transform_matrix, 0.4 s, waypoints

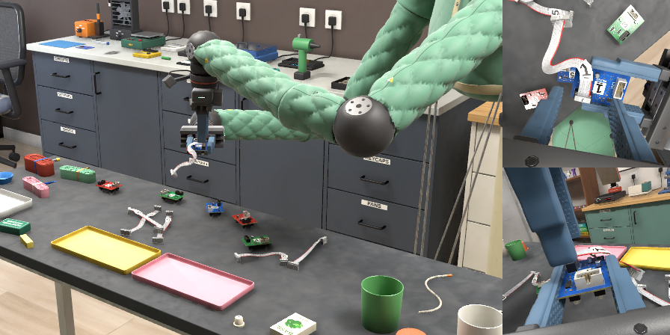R 791 11 959, 18 98 0, 98 -18 0, 39. L 782 21 998, 5 0 -100, -19 -98 -1, 48. Camera 942 1724 1521, -15 -93 -34, -99 16 0
right matrix: -0.001 0.984 0.179 0.791 0.002 -0.179 0.984 0.011 1.000 0.001 -0.002 0.959; gripper: 0.039
left matrix: 0.980 -0.192 0.046 0.782 -0.192 -0.981 -0.002 0.021 0.046 -0.007 -0.999 0.998; gripper: 0.048

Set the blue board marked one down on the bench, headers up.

right matrix: -0.004 0.984 0.179 0.791 0.003 -0.179 0.984 0.011 1.000 0.004 -0.002 0.959; gripper: 0.029
left matrix: 0.984 -0.177 0.013 0.785 -0.177 -0.984 -0.002 0.009 0.013 0.000 -1.000 0.989; gripper: 0.069
